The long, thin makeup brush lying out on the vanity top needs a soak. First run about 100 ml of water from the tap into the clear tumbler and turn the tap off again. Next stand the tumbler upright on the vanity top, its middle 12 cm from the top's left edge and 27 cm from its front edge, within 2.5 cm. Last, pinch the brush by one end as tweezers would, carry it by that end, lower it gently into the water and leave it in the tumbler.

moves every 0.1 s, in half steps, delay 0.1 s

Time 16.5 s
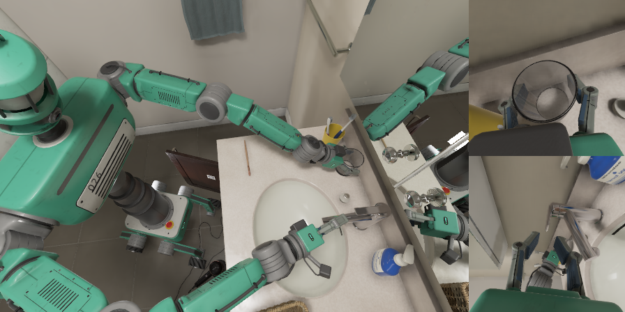C561 R552657288589513544486599499029e430622230 L588690348586550500500500400076e467633380

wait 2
L485480501
L481464502
L480458499
L481466502
L487480501
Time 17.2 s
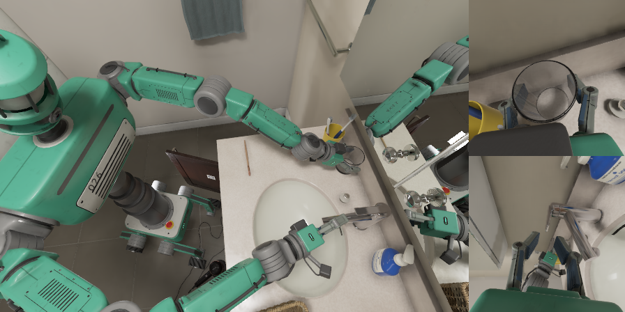C561 R552657288589513544486599499029e430622230 L586685348587550500500500400076e467623379

hold
hold
hold
L491494504
hold
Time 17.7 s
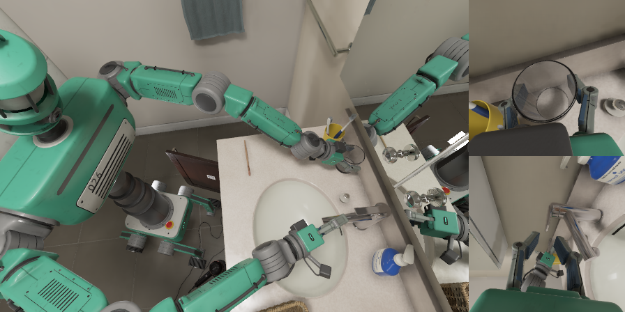C561 R552657287589513544486599499029e430622230 L586683348587550500500500400076e466622379

L483494494500502498500
L466496478500508498500
L445494463500514500500
L425496452500518502500e477442466
L414498445500520502500e482442490
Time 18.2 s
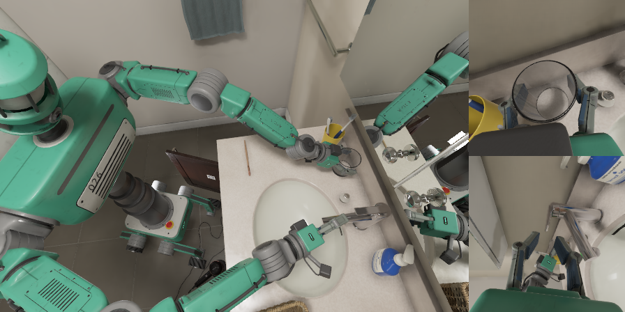C561 R552657288589513544486599499029e430622230 L581683343587550495494500400076e464615375

L407500439500522500500e491450510
L408500437500524500500e496460518
L409498434500526500500e496468516
L411498432498526501500e501480521
L411498432498526501500e506490526
